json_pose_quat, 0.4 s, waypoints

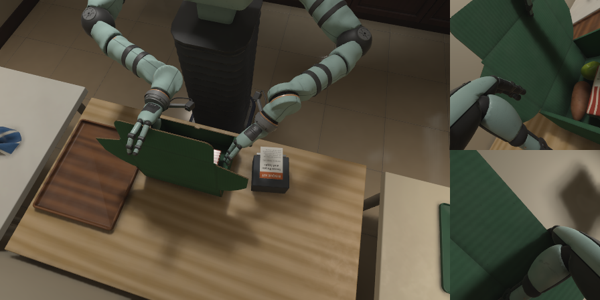R 658 21 319, 85 0 -52, 52 0 85, 81, tips 13 -11 103, 18 90 104, 3 89 105. L 555 240 194, 22 -14 -97, -82 51 -26, 81, tips 13 10 103, 20 -89 104, 5 -89 105. Base. Camera 846 294 903, -37 -12 -92, -27 96 -2
{"right": {"position": [0.658, 0.021, 0.319], "rotation": [0.346, 0.618, 0.616, 0.345], "gripper": 0.081, "thumb": [0.013, -0.011, 0.103], "index": [0.018, 0.090, 0.104], "middle": [0.003, 0.089, 0.105]}, "left": {"position": [0.555, 0.240, 0.194], "rotation": [0.063, -0.482, 0.866, -0.115], "gripper": 0.081, "thumb": [0.013, 0.010, 0.103], "index": [0.020, -0.089, 0.104], "middle": [0.005, -0.089, 0.105]}, "base": [0.000, 0.000, 0.000]}

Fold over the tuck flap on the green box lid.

{"right": {"position": [0.636, 0.021, 0.278], "rotation": [0.403, 0.583, 0.581, 0.400], "index": [0.018, 0.089, 0.104]}, "left": {"middle": [0.005, -0.090, 0.105]}}
